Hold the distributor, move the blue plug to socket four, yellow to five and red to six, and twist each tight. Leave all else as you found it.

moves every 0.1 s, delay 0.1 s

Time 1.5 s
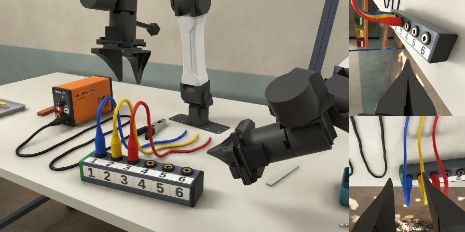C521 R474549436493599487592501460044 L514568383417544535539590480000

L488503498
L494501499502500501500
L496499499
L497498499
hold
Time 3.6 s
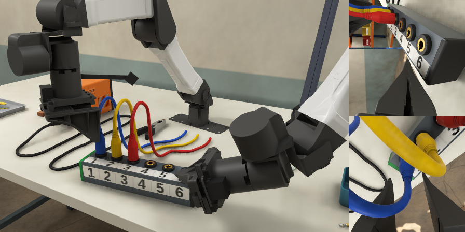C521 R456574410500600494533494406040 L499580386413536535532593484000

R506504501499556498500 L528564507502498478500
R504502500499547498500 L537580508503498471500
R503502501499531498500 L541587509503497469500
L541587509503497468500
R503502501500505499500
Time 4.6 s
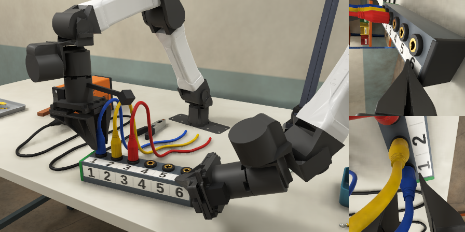C521 R459578411500600494452494413032 L500584386414538534535592484000

hold
hold
hold
R507498493499490498500
R505500495499476499500
R505500496499463500500
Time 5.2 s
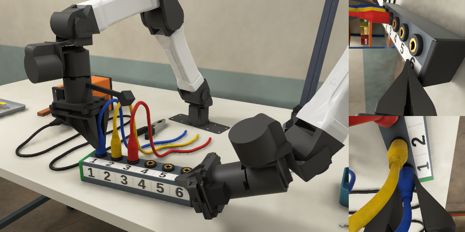C521 R459578410500600496455497411021 L500584386414538534535592484000

R506500496499456501500
R507500497499455501500
R506500497498454501500
R506500497499455501500
R506500497499457501500
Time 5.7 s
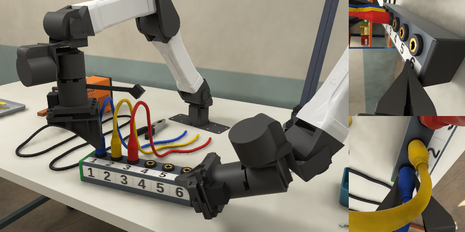C521 R459578410501600495508495400021 L500584386414538534534593484000

R505500497499458501500
R505500497499459500500
R506500499499458500500
R507500501499459500500
R507498501499460501500
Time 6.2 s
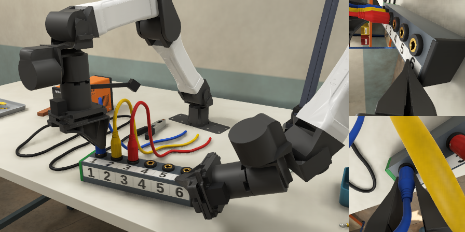C521 R460578410500600495568496426021 L500584386414538534534593484000

R506496500498460502500
R505496500498460502500
R505496500498460502500
R504496500498459502500
R504496500498460503500
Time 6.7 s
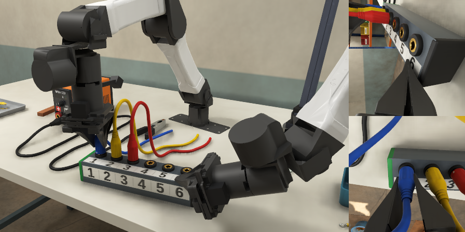C521 R460578410500600493599499487021 L500584386414538534535593484000

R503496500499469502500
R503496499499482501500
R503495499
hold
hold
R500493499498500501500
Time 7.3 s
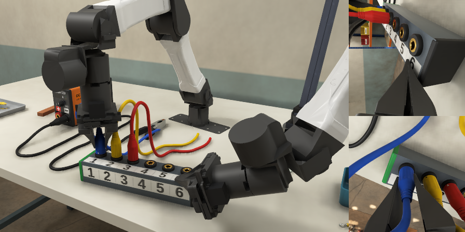C521 R460578410501600494599500516021 L500584386414538534534593484000

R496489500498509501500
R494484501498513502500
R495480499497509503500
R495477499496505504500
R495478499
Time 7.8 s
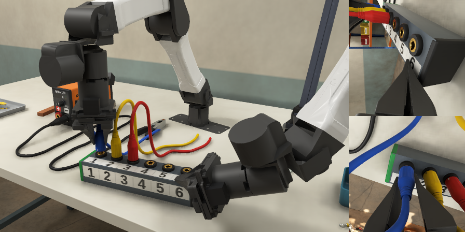C521 R460576411499600493600501502022 L500584386414538534534593484000

R496477500497502503500
R496475501
R496478501
hold
R497488502
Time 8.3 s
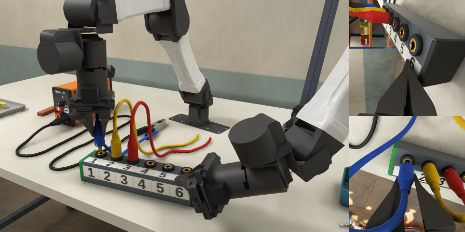C521 R459571410498600492600502501021 L500584386414538534534593484000

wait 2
R496487503499501502500
R494482505500500501500
R496476516
R500475533498499502500
R509480548
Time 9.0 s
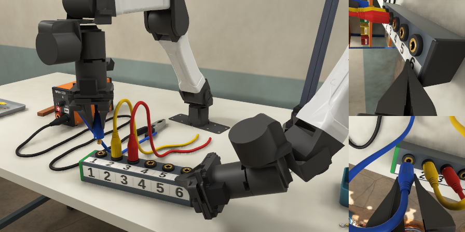C521 R459567412499600492600501501021 L500584386414538534534593484000

R520485557
R534491551499500502500
R546496539
R554500522500500501500
R559501505501500500500
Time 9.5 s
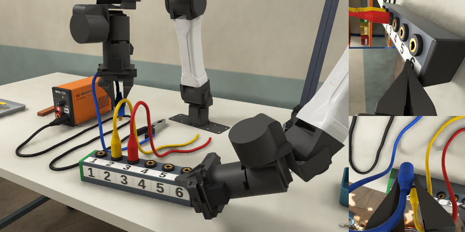C521 R470562434498600491600502501021 L500584386414538534534593484000

R561500490502500499500
R558499480503500499500
R548498471503500499500
R536498459
R514499449502501500500
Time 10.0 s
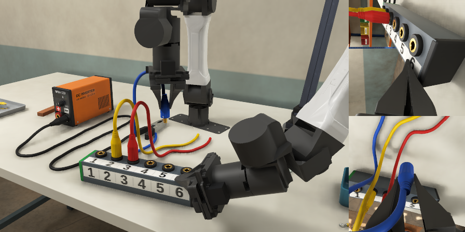C521 R497563428501600494600499502021 L500584386414538534534593484000

R491501446
R473504447
R466507449
R468515461
R476526478
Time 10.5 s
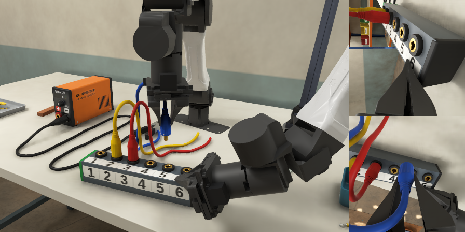C521 R494564404502600495600498501021 L500584386414538534534593484000

R486524494
R491513498499499501500
R493506498498499501500
hold
hold
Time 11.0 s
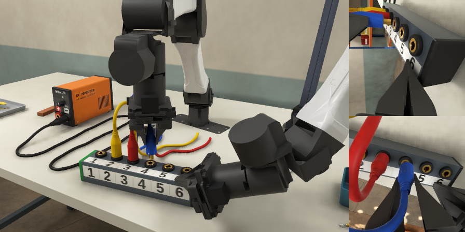C521 R488571399502600496600498501021 L500584386414538534534593484000

hold
hold
R498501491497497502500
R498503486497496503500
R497504486
R498504489498497502500
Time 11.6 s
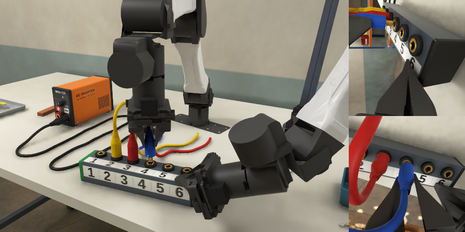C521 R488572398501600495600499502021 L500584386414538534534593484000

R500506495499497501500
R500507498500498500500
R500508500501498500500
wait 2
R503503507500499502500
R506501514500500503500
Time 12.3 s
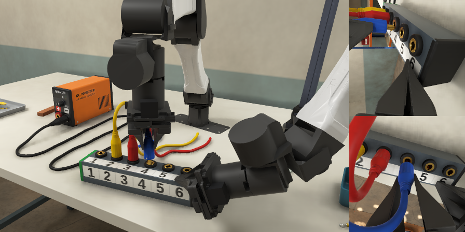C521 R488573397501600494600500503021 L500584386414538534534593484000

R506502516501500502500
R504504511502500500500
R502512505
R501519500
R501522499
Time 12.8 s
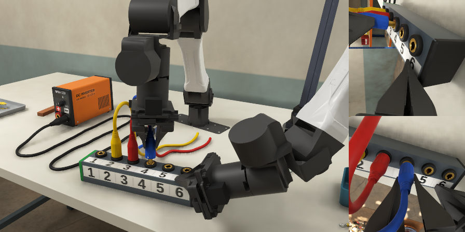C521 R488574399498600492600503502021 L500584386414538534534593484000

R502524499
R501525500
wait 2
R502518497504496498500
R501514495503494498500
R497517495503500498500
R495521495502508498500
